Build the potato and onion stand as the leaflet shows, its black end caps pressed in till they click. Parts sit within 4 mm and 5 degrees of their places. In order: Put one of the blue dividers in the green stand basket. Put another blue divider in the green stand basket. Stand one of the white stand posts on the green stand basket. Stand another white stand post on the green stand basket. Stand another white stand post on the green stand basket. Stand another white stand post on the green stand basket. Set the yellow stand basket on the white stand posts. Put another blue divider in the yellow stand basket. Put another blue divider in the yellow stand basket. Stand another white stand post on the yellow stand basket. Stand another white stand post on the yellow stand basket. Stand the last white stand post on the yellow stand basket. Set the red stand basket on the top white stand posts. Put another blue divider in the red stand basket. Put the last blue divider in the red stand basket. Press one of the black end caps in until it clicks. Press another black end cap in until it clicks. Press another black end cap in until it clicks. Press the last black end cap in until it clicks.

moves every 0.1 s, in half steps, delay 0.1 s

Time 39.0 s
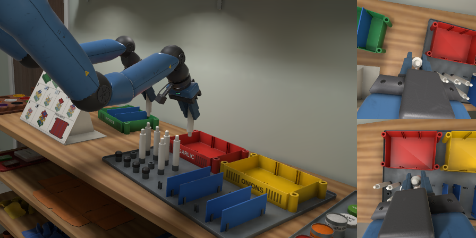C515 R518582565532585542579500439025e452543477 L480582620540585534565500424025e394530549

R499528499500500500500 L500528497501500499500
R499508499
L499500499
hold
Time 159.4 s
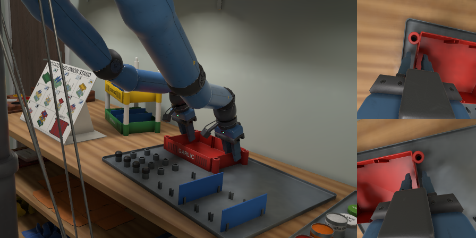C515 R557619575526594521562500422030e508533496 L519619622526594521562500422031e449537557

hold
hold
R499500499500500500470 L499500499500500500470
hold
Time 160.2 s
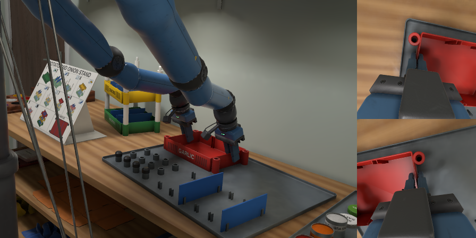C515 R557619575527594521562500422007e508532497 L519620622527594521562500422007e449537557

hold
hold
hold
hold
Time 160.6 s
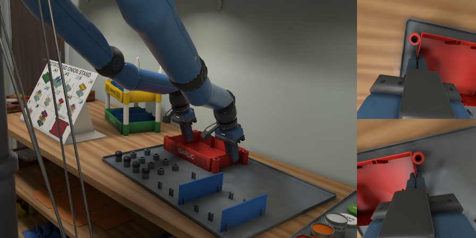C515 R557619575527594521562500422007e508532497 L519620622527594521562500422007e449537557

hold
R499486501 L501486499
R500472500 L501470499
R501462499 L504462498
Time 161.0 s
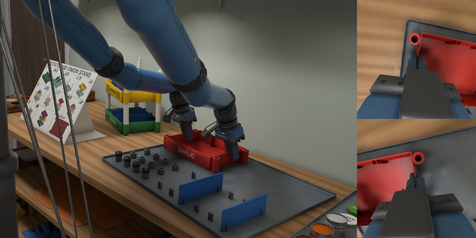C515 R557617575526594521562500422007e507534495 L519617622526594521562500422007e448538556

R504454496 L507456495500502500500
R507434493500502500500 L514434494
R510414492500504500500 L520412493500504500500
R511404491500504500500 L521402495500504500500
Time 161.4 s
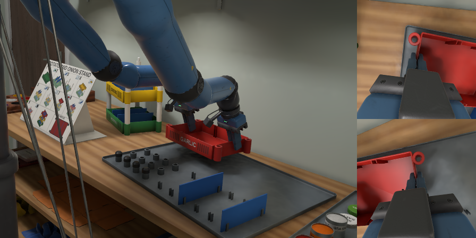C515 R558603574527594521561500421007e506539490 L521603621527594521561501421007e448540554

R511400491500504500500 L521402492499504499500
R512400492500504500500 L521402492499504499500
R512400492500504500500 L522400493500504500500
R511400491500504500500 L522400493500504500500
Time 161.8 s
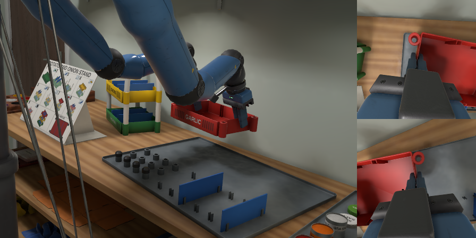C515 R561581571528594520559500419007e507539490 L526582620527594520559500419007e451537555

R511400491500504500500 L521400492499504499500
R511400491500504500500 L521400492499504499500
R512400492500504500500 L521400492500504500500
R512402492500504500500 L521400492500504500500
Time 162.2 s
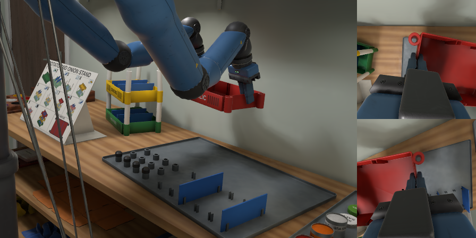C515 R564560569529594519556500417007e510535493 L530560619528594519556500417007e456530558

R511406491500504500500 L520406493500504500500
R508426494 L517426494
R506450497500502500500 L511450497500502500500
R501472499 L506474497
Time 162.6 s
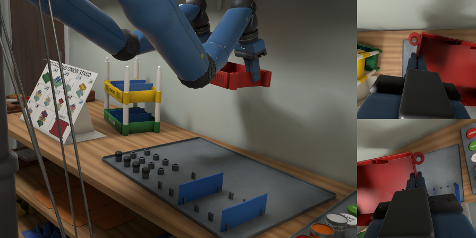C515 R566545567529594519555500416007e514529496 L533545618528594519554501416007e461523561

hold
hold
hold
hold
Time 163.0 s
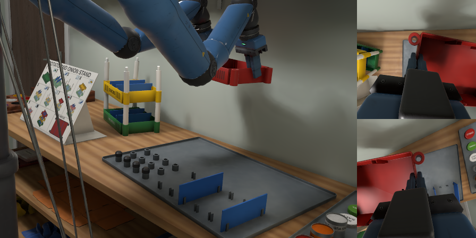C515 R566544567529594519554500416007e514528497 L533544618528594519554500416007e461522561

hold
B500501500
B500505500
B499512501
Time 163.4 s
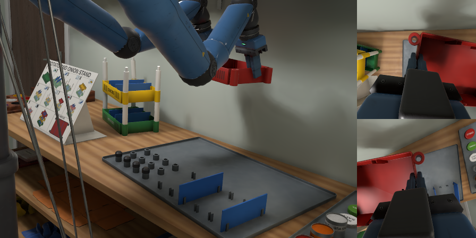C515 R566544568529594519554500416007e513528497 L533544618528594519554501416007e460522561

B499520501
R492496506 B499527501
B499534501
B498541502
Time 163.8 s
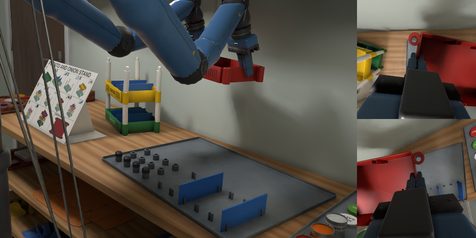C515 R557544576529594519555500416007e505529505 L524544626528594519555501416007e452522569

B498547502
B498551502
B498554502
B497557503
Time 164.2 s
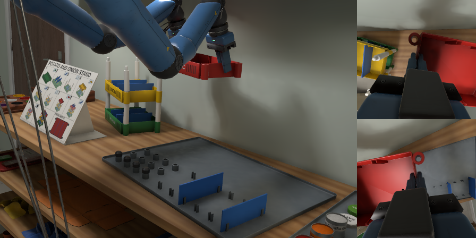C515 R540544592529594519555500417007e488529521 L507544643528594519555501417007e435522585

B497559503
B498559502
B498559502
L501498499 B497558503
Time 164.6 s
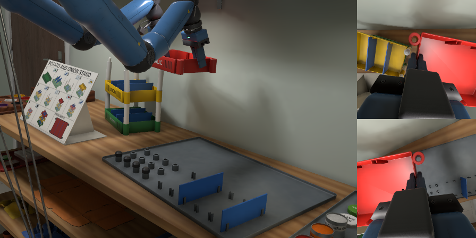C515 R519543611529594519556500417007e469529540 L486544662528594519556500417007e414522603

B497555503
B498551502
B498547502
B498542502
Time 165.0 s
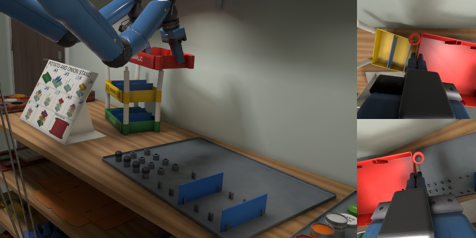C515 R501543628529594519556500417007e451529556 L467544678528594519556500417007e396522619

B499535502
B499528501
B499521501
B499514500
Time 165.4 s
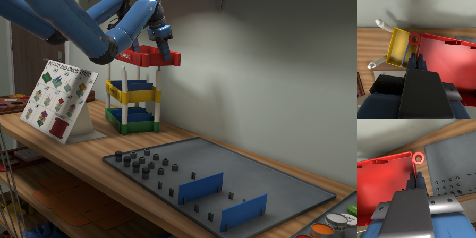C515 R491544638529594519557500418007e441529565 L456544688528594519557500418007e386522628

hold
hold
hold
hold
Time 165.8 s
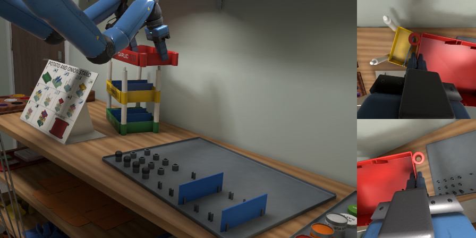C515 R490544638528594520557500418007e440529566 L456544688528594520557501418007e385522628

hold
hold
hold
hold
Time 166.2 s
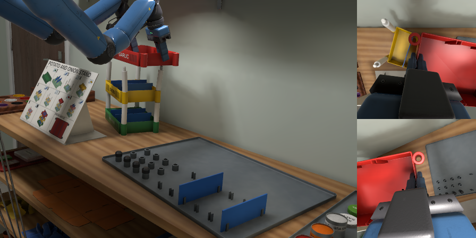C515 R490544638529594519557500418007e440529566 L456544688528594520557500418007e385522628

hold
hold
hold
hold
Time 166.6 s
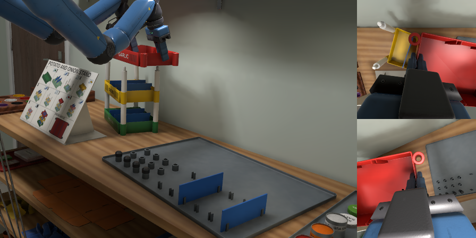C515 R490544638528594520557500418007e440529566 L456544688528594520557501418007e385522628

hold
hold
hold
hold
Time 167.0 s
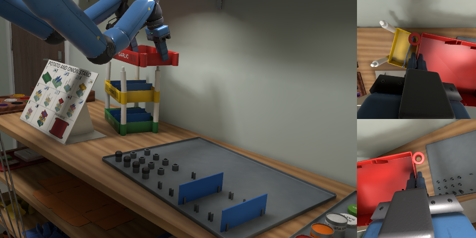C515 R490544638529594519557500418007e440529566 L456544688528594520557500418007e385522628

hold
hold
hold
hold
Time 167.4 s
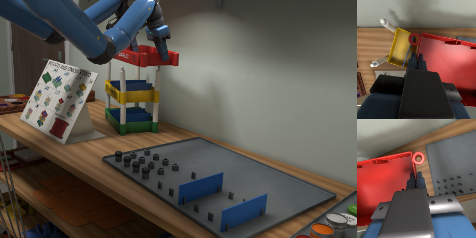C515 R490544638528594520557500418007e440529566 L456544688528594520557501418007e385522628

hold
R488498513500502500500 L495500514499502499500
R476502527500506500500 L489502531499506499500
R461504546499512501500 L483506556499510499500
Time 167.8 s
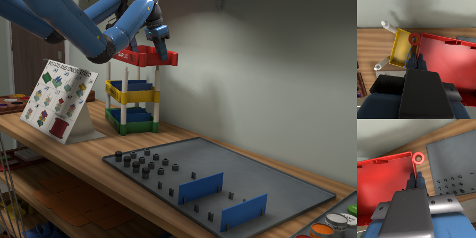C515 R488544641529594519555500416007e439527568 L455544691528594519555500416007e384521631

R447506560499514501500 L477508573499514499500
R441506568499516499500 L473510580499516499500
R443506565499516499500 L473510577499514499500
R456504552500512500500 L480506558500512500500
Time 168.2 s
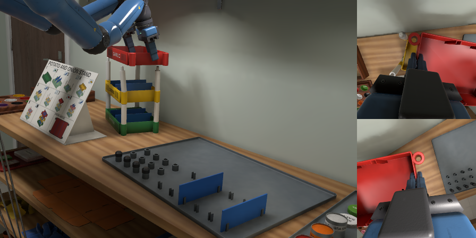C515 R477546654531594513545498411007e432519576 L449547708531594514545498411007e381510641

R469502532501508501500 L488500538500508500500
R485498513 L496498516
hold
hold
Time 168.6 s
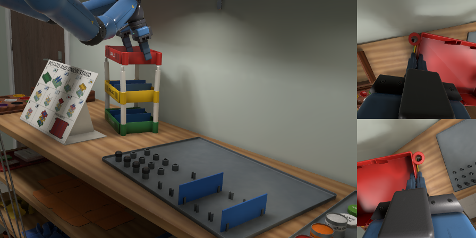C515 R473546659531594513541499409007e430515579 L448547714531594512541498409007e380504644

hold
hold
hold
hold
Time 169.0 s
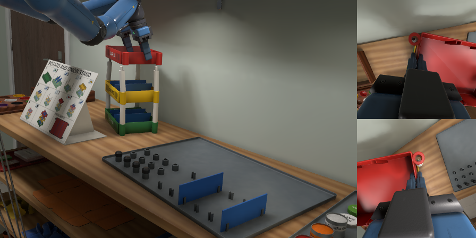C515 R473546659531594513541499409007e430515579 L448547714531594512541499409007e380504644

hold
hold
hold
hold
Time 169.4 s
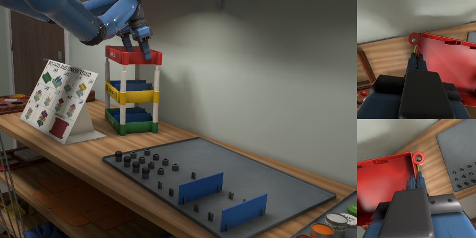C515 R473546659531594513541499409007e430515579 L448547714531594513541499409007e380504644

R499500499 L500500497500500500500
R499502499 L501504499
R499504499499502499500 L503506497500502500500
R497506497 L503506497
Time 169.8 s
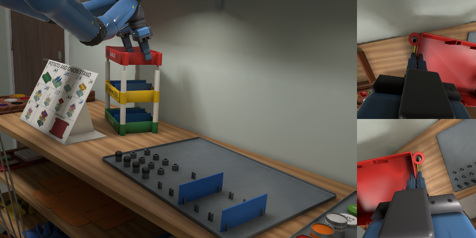C515 R473547659531594512541498409007e430516579 L448548714531594512541499409007e380504644

R497508497 L501508496
R499508499 L500510497
R500510500 L500512497
R500514500 L500510497
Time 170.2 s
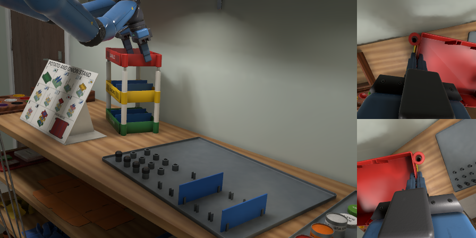C515 R472549658531594512541498409007e430516578 L448550714531594512540499408007e380504644

R500512500 L501510499
R499508499 L500510497
R499506499 L499508496
R499506499 L499508496
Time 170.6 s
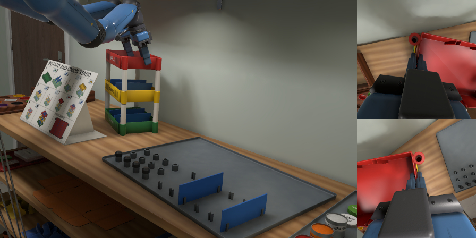C515 R473552658531594512540498409007e430517578 L448553714531594513540499408007e380505644

R499506499 L499508496
R500506500 L499508499
hold
hold
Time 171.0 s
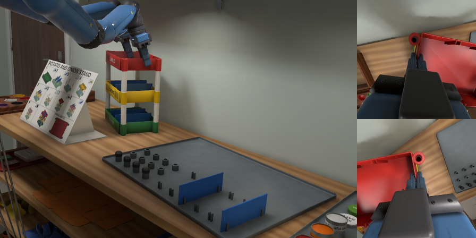C515 R472553658532594512540498409007e430518578 L448553714532594513540499408007e380505644

L501500501500500500500
hold
hold
hold
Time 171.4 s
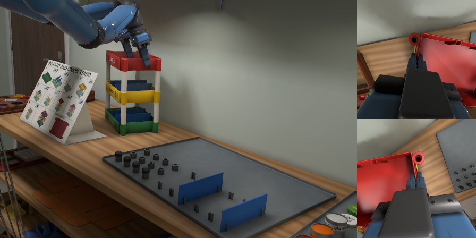C515 R472553658532594512540498409007e430518578 L448553714532594513540499408007e380506644

R500502500499500501523 L500502500500500500523
hold
hold
hold
hold
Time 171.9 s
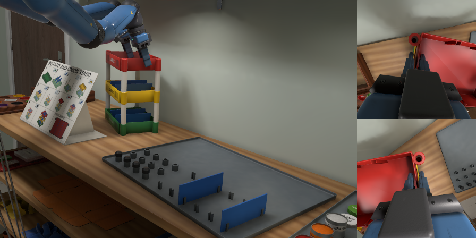C515 R472553658532594512540498409030e430518578 L448553714532594513540499408030e380506644

hold
R500496497 L499494499
R500480497 L499482496499498501500
R500462497 L500468494497498503500
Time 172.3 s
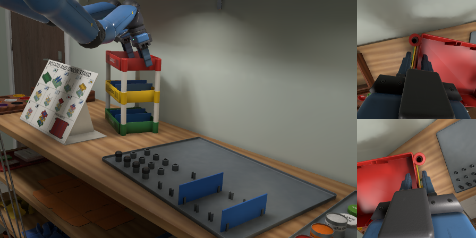C515 R472551658531594512540498409030e430517578 L448552714532594513540499408030e380505644

R501454496501500499497 L500456489499500501497
R504456490501498499500 L501452482501498499497
R507466476503494497500 L505462457503494497500
R509480462506490494500 L509478433503490494500
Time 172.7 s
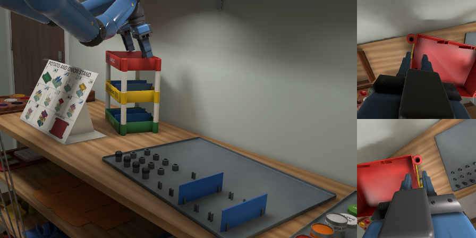C515 R473542656532594514542499409027e430518577 L449542709532594514543499409027e381509641

R513492452505488491500 L510490415505488491500
R516496443505486491500 L512494401505488491500
R517496439507486490500 L512498392505486491500
R517498439507484490500 L513500391507484490500
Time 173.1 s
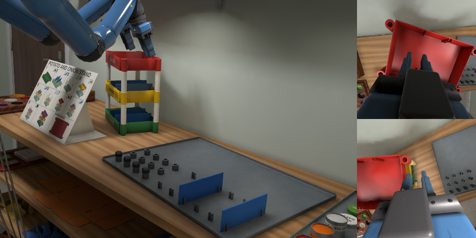C515 R477541644537590523552500414027e431531568 L451541688537590522551500414027e380528628

R516498440507484490500 L513500391507484490500
R517498439505486489500 L513500391507484490500
R514498445504488490500 L511500402505486491500
R511498460504490493500 L508500428504490496500
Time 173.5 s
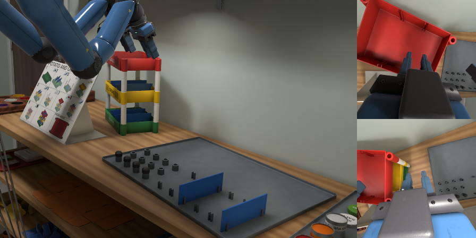C515 R480540631541586531561500421027e431542557 L454540665541586532561500421027e379541612

R505498477503494497500 L506500456503494497500
R503500491501498499500 L503500483
L500502497
hold
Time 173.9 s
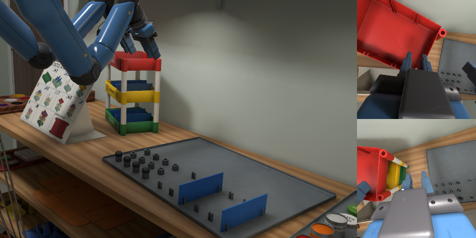C515 R481540628541585534563500423027e431544554 L455540659541585534563500423027e379543608

hold
hold
hold
R501500496 L501498496
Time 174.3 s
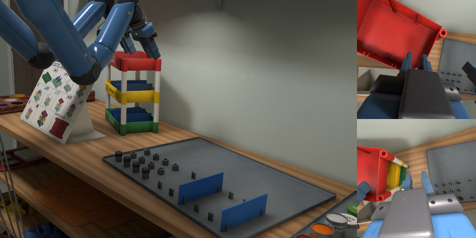C515 R481540628541585534563500423027e431544554 L455540659541585534563500423027e379543608

R501500496
hold
hold
L500498500
B499498500
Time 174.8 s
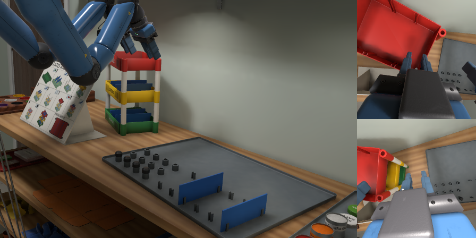C515 R481540627541585534563500423027e431544554 L455540659541585534563500423027e379542608

B498495500
B496491500
B494487500
B492483500
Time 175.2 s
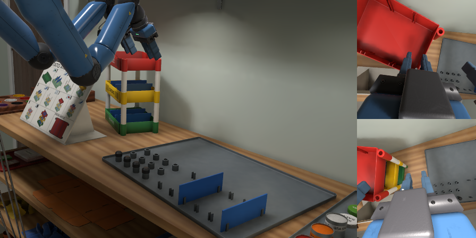C515 R482541624541585534563500423027e432544550 L456540656541585534563500423027e381542604

B490480499
B489477499
B488474500
B486470500
